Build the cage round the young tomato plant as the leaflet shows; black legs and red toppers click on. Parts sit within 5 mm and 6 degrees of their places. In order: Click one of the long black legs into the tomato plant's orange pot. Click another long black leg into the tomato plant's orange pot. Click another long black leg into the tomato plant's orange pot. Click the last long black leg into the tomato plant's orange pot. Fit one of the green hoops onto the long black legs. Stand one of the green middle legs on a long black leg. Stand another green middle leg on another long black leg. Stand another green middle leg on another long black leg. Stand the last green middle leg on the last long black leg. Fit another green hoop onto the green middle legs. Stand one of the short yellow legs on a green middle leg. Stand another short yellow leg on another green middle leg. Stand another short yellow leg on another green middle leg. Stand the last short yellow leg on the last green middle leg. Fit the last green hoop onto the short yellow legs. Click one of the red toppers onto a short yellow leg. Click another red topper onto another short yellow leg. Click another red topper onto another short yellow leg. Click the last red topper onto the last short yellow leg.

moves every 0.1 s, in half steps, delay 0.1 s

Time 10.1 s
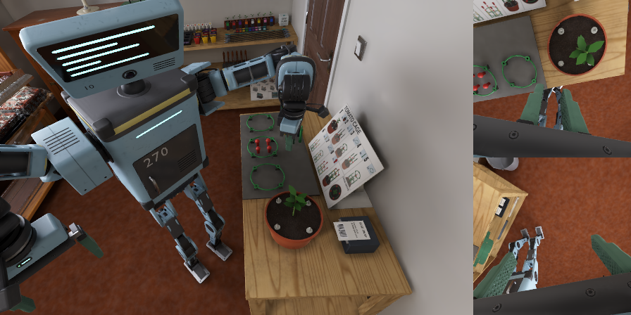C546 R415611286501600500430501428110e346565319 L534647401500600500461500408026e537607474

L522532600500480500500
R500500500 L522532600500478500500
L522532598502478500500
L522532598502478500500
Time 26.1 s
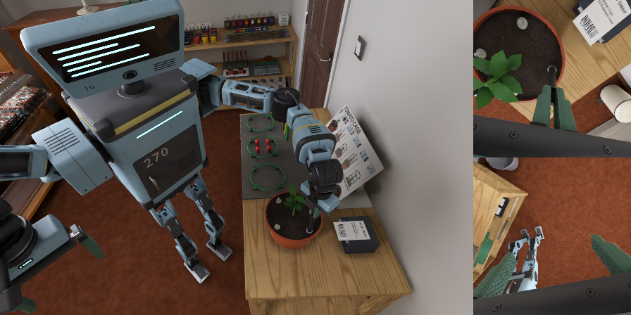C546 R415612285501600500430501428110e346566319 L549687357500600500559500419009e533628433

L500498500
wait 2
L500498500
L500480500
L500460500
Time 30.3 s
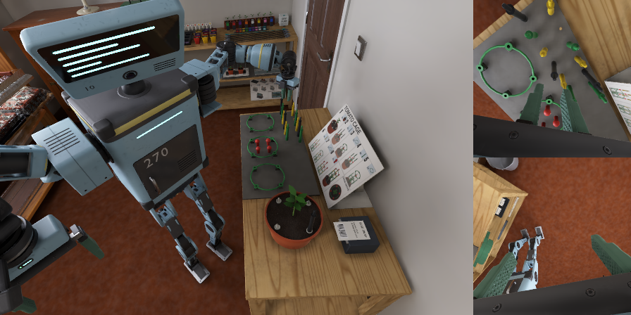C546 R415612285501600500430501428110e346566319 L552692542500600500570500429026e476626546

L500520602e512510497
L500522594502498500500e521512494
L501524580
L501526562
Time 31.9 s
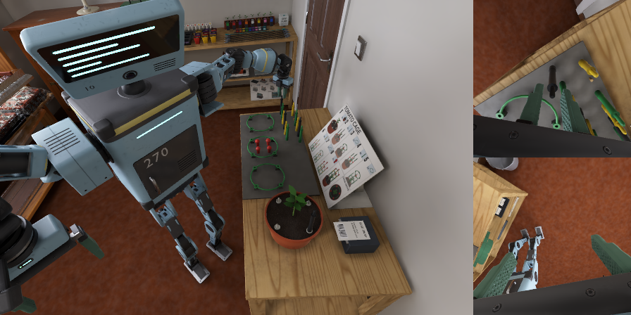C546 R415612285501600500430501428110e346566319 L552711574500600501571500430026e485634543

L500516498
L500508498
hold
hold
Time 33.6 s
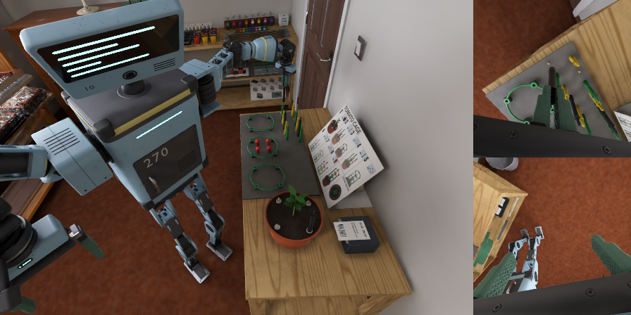C546 R415612285501600500430501428110e346566319 L556688573500600500571500430007e485625544

L586466455500500500500
L579482436
L553484416
L524480402e494502503
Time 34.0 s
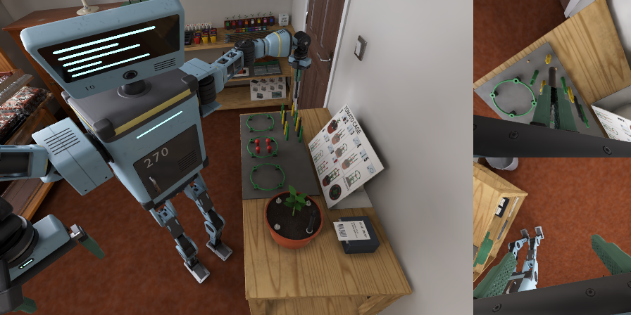C546 R416612285501600500430501428110e346566319 L573679563500600500571500430007e500623536

L502476396
L493476395
L484476396
L476476396e483500509
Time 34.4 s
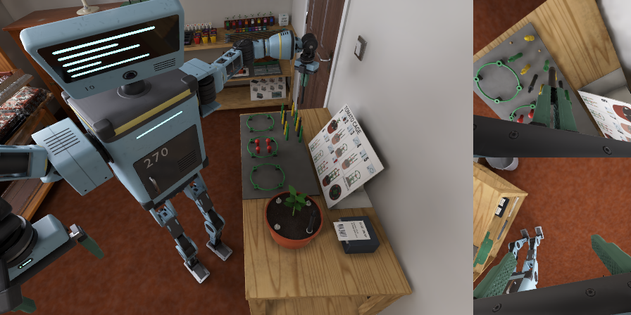C546 R415612286501600500430501428110e346566319 L575674540501600501571500430007e497622538

L472476395e487504507
L470474397e494502503
L470474397e504500498
L470476397e510500495
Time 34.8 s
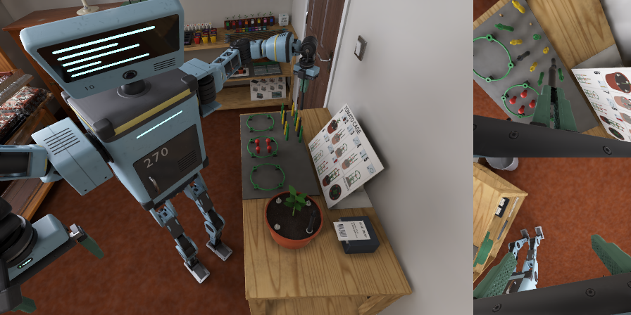C546 R415611286501600500430501428110e346566319 L568668515501600501571500430007e495622539

L470474395e517500491
L470474397e523500488
L470476399e532502483
L470474397
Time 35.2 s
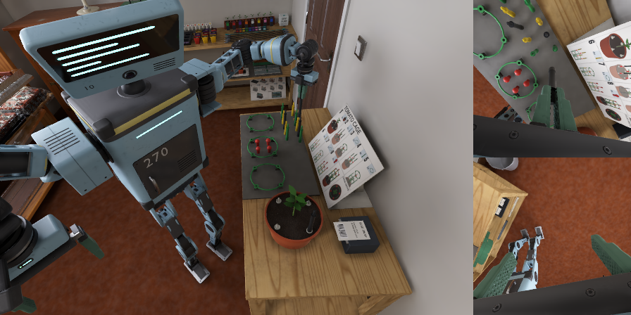C546 R415612285501600500430501428110e346566319 L562663496501600501571500430007e498622537

L472474397
L472476397
L470476397
L470476399
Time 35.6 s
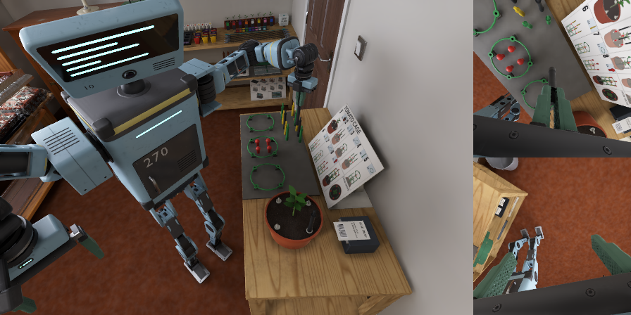C546 R415612285501600500430501428110e346565319 L555658473501600500571500430007e507622531

L470474399
L470474397
L470474397
L472474397
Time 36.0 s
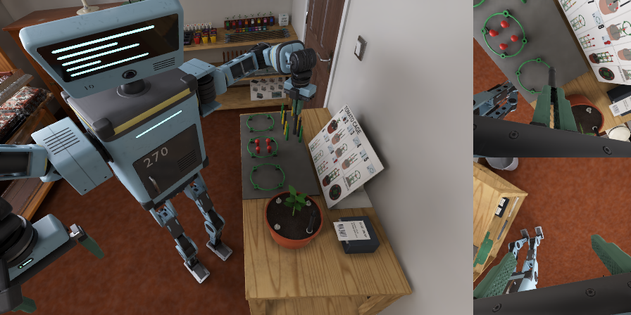C546 R415612286501600500430501428110e346565319 L548652451500600500571500430007e520621519

L472474399
L470474399e549486412
L470476399e544480407
L470476397e536472405
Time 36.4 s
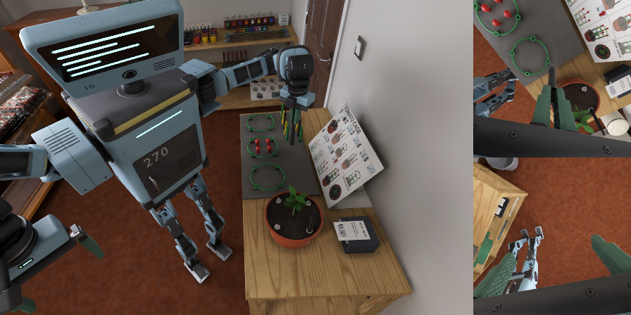C546 R415612285501600500430501428110e346565319 L541646429500600500571500430007e532620501

L470476397e526458408
L470472397e515442411
L470474399e509444408
L470476399e504458404
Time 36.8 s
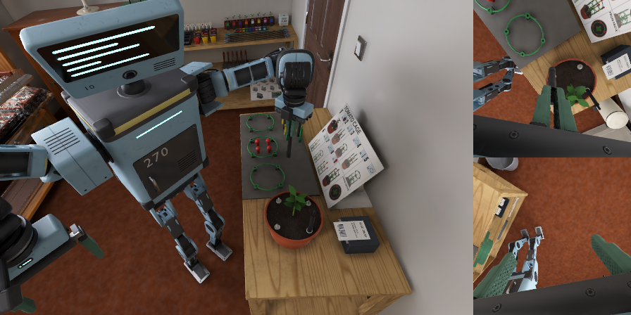C546 R415611285501600500430501428110e346566319 L534641407500600500571500430007e537610480

L472478397e496460403
L470482397e488456405
L470494397e486470403
L472508399e484488404
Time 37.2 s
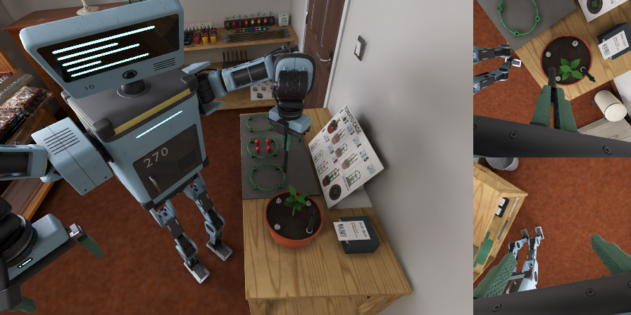C546 R415611285501600500430501428110e346566319 L527636385500600501571500430007e536601459

L475534408
L478560424
L486588453
L496602480
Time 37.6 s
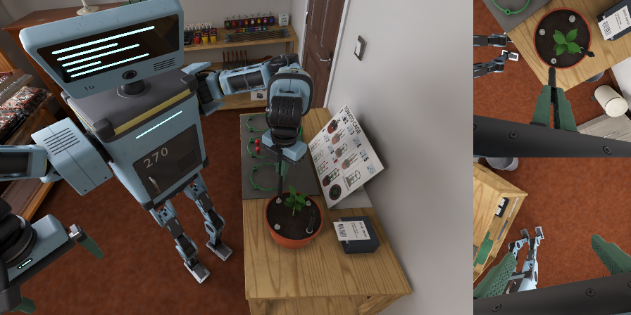C546 R415612285501600500430501428110e346566319 L521643365500600501571500430007e533601440

L500606496
L500602500
L500588502
L500572502
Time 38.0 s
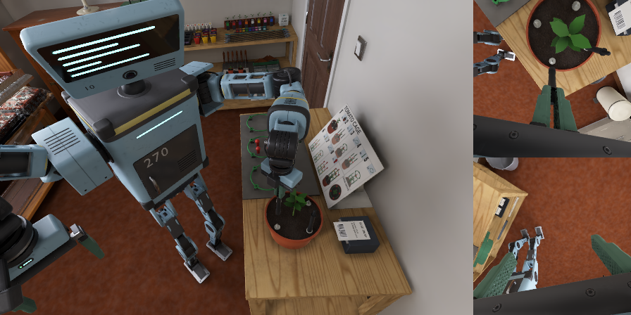C546 R415612286501600500430501428110e346566319 L520665362500600500571500430007e534612438

L500552500
L500536500
L502520500
hold
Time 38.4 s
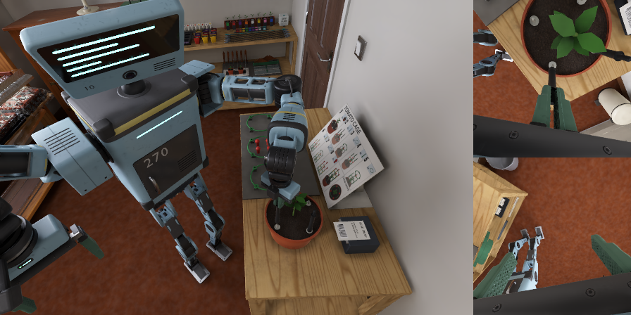C546 R415612285501600500430501428110e346566319 L520678362500600500571500430007e535618438

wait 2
L500500500
L500504500
L500508500
L500508500
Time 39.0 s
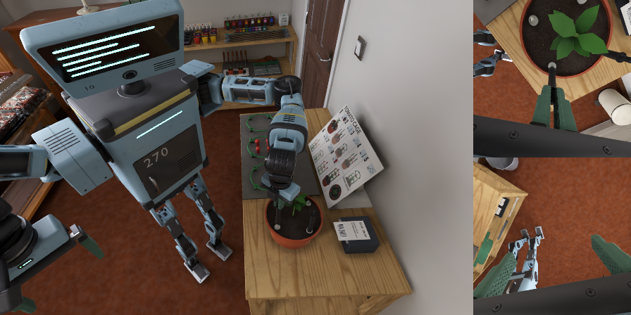C546 R415612285501600500430501428110e346566319 L520679362500600500571500430007e535619438

L500508500
L500508500
L500508500
L500508500
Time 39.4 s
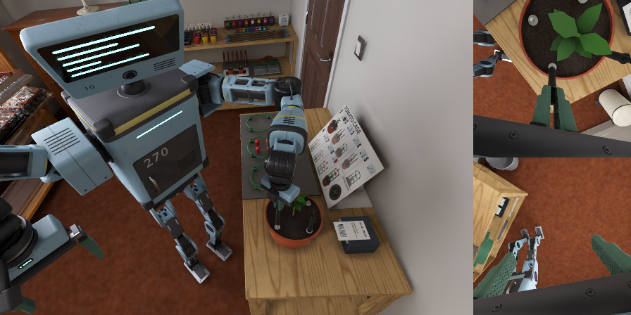C546 R415612285501600500430501428110e346566319 L520681362500600500571500430007e535620438

L500508500
L500508500
L500510500
L500510500
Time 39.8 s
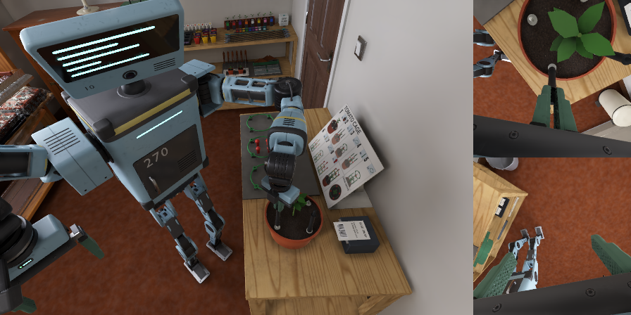C546 R415612285501600500430501428110e346566319 L520682362500600500571500430007e535621438

L500510500
L500508500
L500508500
L500508500
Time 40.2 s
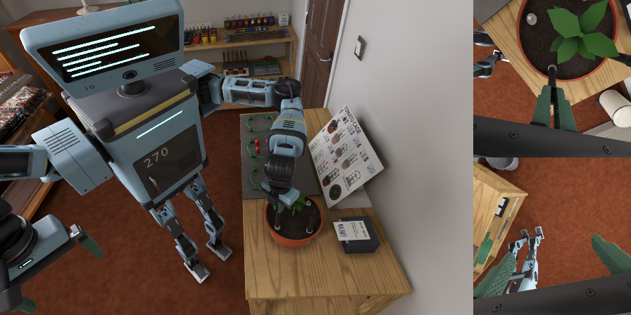C546 R415612285501600500430501428110e346566319 L520685362500600500571500430007e535622438

L500510500
L500510500
L500510500
L500510500
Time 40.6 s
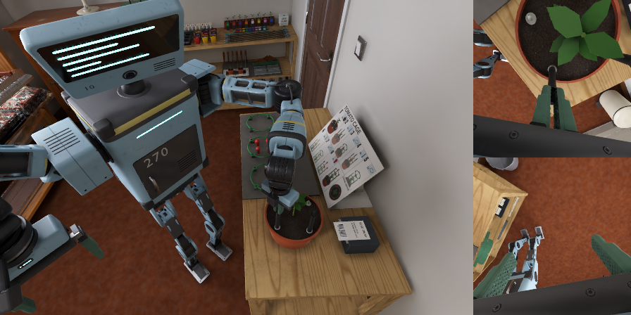C546 R415612285501600500430501428110e346566319 L520687362500600500571500430007e535623438

L500514500
L500518500
L500522500
L502526502
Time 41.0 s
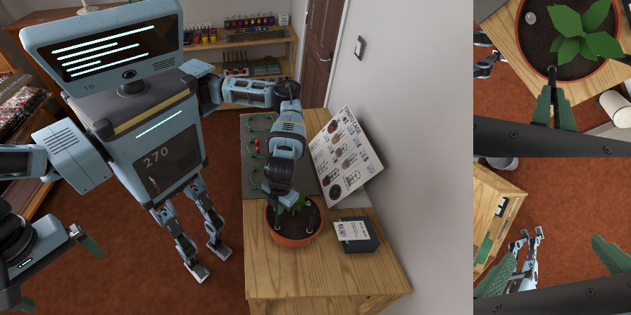C546 R415612286501600500430501428110e346566319 L520687362500600500571500430007e535623437

L500530502
L500534500
R504502496 L502500498
R504500496 L502498500
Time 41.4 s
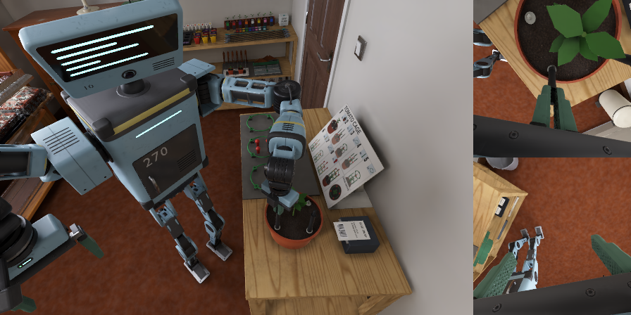C546 R415612286501600500430501428110e347566319 L520687362500600500571500430007e535624437

hold
hold
R498500502
hold
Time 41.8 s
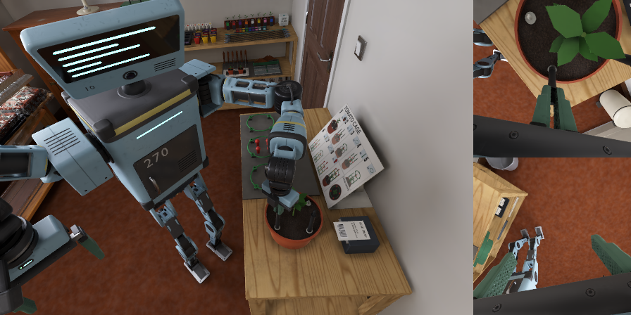C546 R415612285501600500430501428110e346566319 L520687362500600500571500430007e535624438

L500498500
L500496500500498498500
L500494500
hold
hold
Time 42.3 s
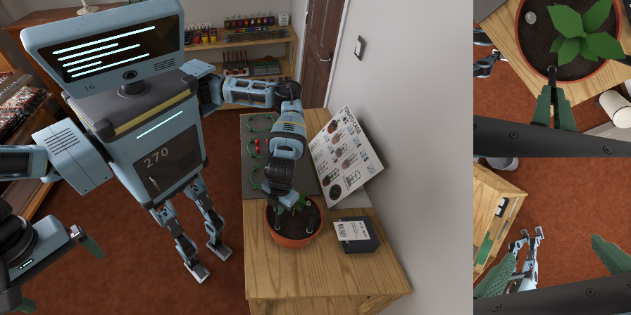C546 R415612285501600500430501428110e346566319 L520687362500600500572500430007e535624438

L500500500500500500500
hold
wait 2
R500500500
hold
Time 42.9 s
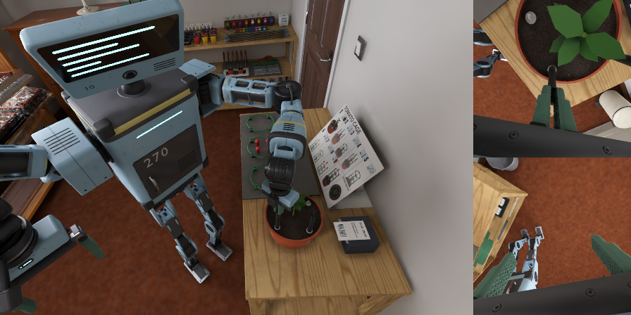C546 R415612285501600500430501428110e346566319 L520687362500600500572500430007e535624438

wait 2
L500500500500500500515
L500498500
L500498500
L500498500502500498500
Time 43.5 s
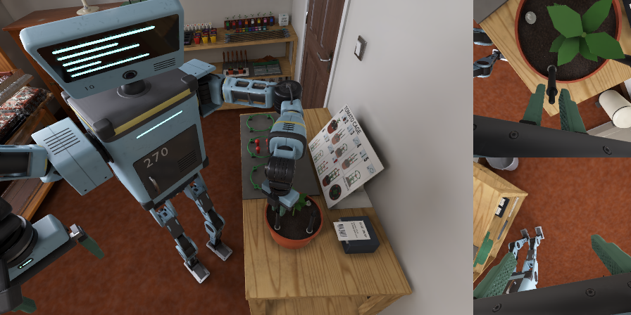C546 R415612285501600500430501428110e346566319 L520687362500600499572500430022e535623438

hold
hold
L500498502
L500484502
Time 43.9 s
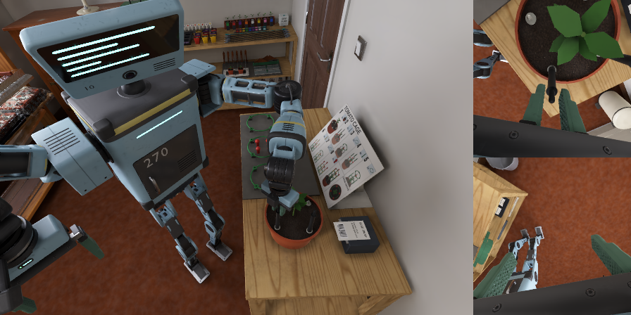C546 R415612285501600500430501428110e346566319 L520687362501600500572500430022e535623437

L500464500
L502438504
L503418514
L511422541500496500500
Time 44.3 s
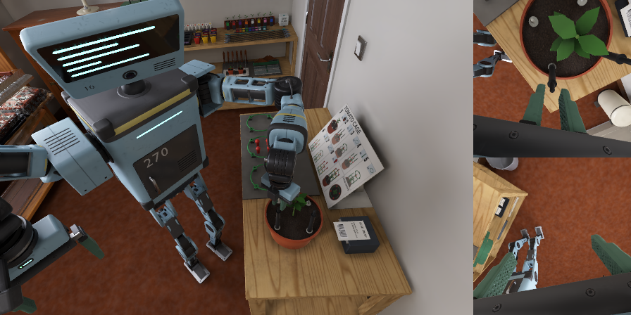C546 R415612285501600500430501428110e346566319 L521676363501600500572500430022e535620438

L520440570500492502504
L527466588500490502500
L530486597500488500500
L530506601502486500500
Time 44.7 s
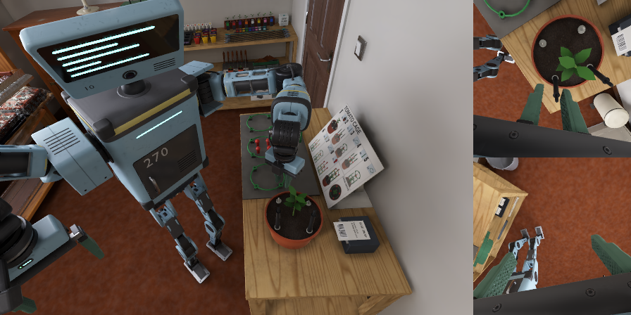C546 R415612286501600500430501428110e346566319 L525665378500600500576500435026e538614452

L528516599500486500500e500506600
L528522599500484500500
L530522599500484500500
L528524599502484500500
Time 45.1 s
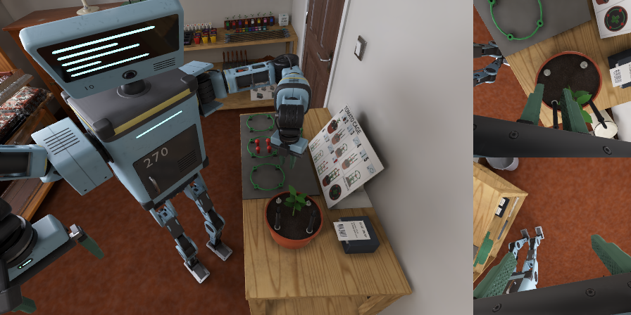C546 R415612285501600500430501428110e346566319 L533669403501600499584499445026e538617480

L528522597502482500500
L528524597502482500500
L528524599500482500500
L530522599500482500500
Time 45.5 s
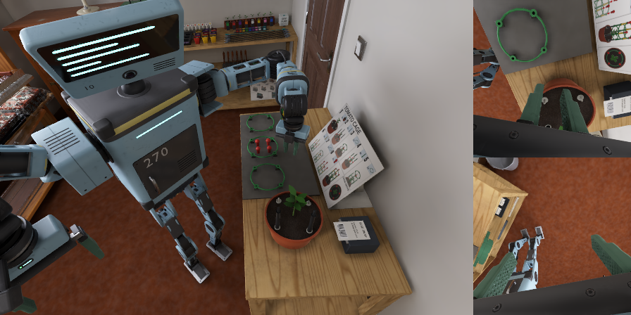C546 R415612285501600500430501428110e346566319 L539674421501600500590500456026e534620496

L530522599500482500500
L530524597502482500500
L528524597502480500500
L528524597500480500500
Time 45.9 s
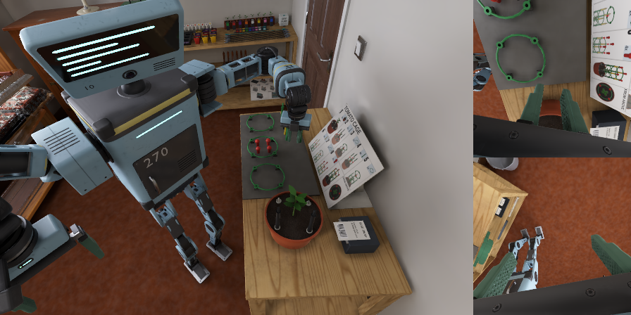C546 R415612286501600500430501428110e346566319 L546679443500600500595500469026e524623514

L530522599500482500500
L530522599500482500500e448508550
L528522597500482500500e450512542
L528524597500482500500
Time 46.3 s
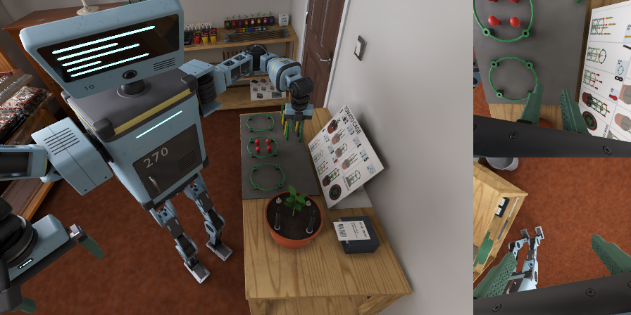C546 R415612285501600500430501428110e346566319 L553684464500600500598500483026e512625528

L530524599502482498500
L528524599502484498500
L528522597500486500500
L530522599500486500500e470506518
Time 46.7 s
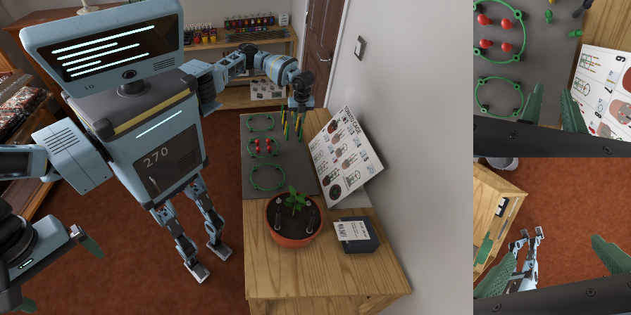C546 R415612285501600500430501428110e346566319 L560689485501600500600499495026e502626535

L530524597500486500500e477508512
L529524593500486500500e483504509
L525526588502488500500e490502505
L522526574502492498500
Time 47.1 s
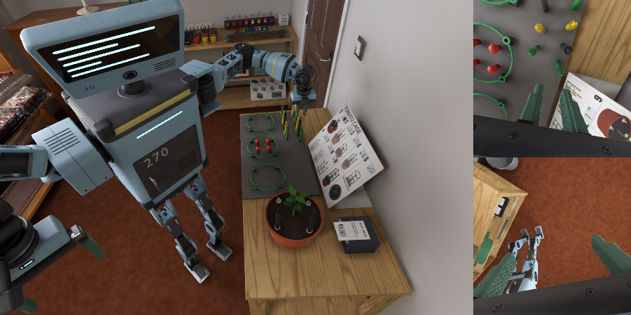C546 R415612285501600500430501428110e346566319 L567694506500600500600500506026e497627538

L517530560500494498500
L513530539500496500500
L508528521
L503518506
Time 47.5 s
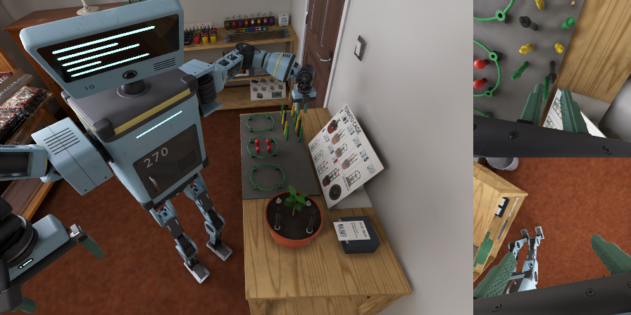C546 R415612286501600500430501428110e346566319 L570701517500600500600500510026e497627538

L500506502
hold
hold
L498514500
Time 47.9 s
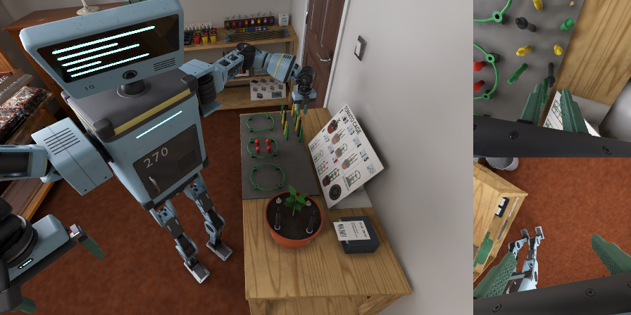C546 R415612285501600500430501428110e346566319 L570702518500600500600500510026e498627537

L496528500
L496536500
L498538500
L500534500e508508495
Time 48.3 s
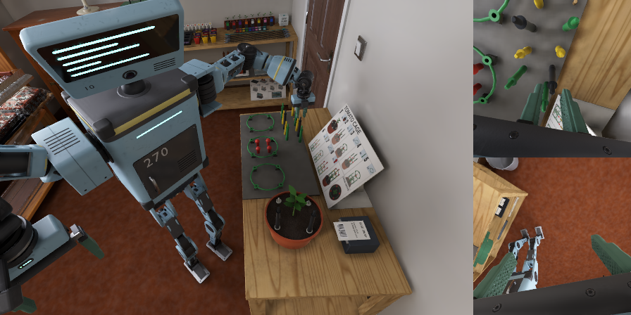C546 R415612285501600500430501428110e346566319 L570710518500600501600500510026e500627536

L500526502
L500514500
L500508500
hold
